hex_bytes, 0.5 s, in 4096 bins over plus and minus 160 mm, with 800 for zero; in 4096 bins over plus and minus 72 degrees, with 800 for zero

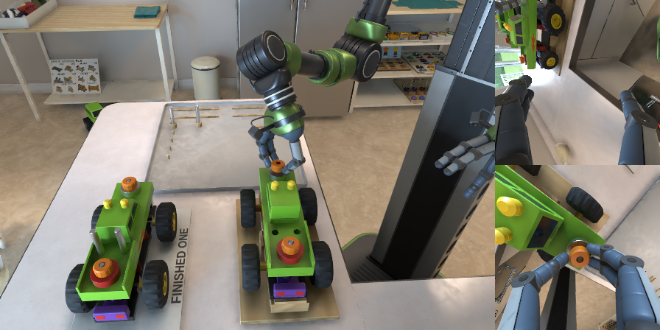R 68 482 602, -3 100 3, -68 -4 73, 25, tips 0 -20 144, 12 21 146, -12 22 146. L 426 467 533, -66 72 -23, 68 69 23, 126, tips 0 75 145, 12 -74 147, -12 -74 147. Base. Camera 1567, 0 63 78, 100 0 0

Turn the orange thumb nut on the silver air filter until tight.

80E7FE7FF7FD7D4BE6F9580091A7858007187A380070F7A7800800800800800800000800800800800800800800800800800800800
